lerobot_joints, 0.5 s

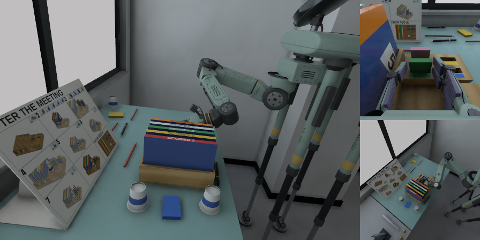R joints 24 102 -100 135 -147 98 113, 698 233 860, 88 2 -47, 3 -100 0, 57. Torso joints 584. Base. Camera 653 995 1269, 2 -91 -41, -99 -7 10
{"j1.pos": 23.9, "j2.pos": 102.1, "j3.pos": -100.4, "j4.pos": 134.7, "j5.pos": -146.7, "j6.pos": 97.8, "j7.pos": 112.6, "grip.pos": 48, "t1.pos": 584.2, "forward.pos": 0.0, "left.pos": 0.0, "turn_left.pos": 0.0}

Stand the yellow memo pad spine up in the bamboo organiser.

{"j1.pos": 25.5, "j2.pos": 105.8, "j3.pos": -92.0, "j4.pos": 136.5, "j5.pos": -138.9, "j6.pos": 99.6, "j7.pos": 110.1, "grip.pos": 48, "t1.pos": 584.0, "forward.pos": 0.0, "left.pos": 0.0, "turn_left.pos": 0.0}
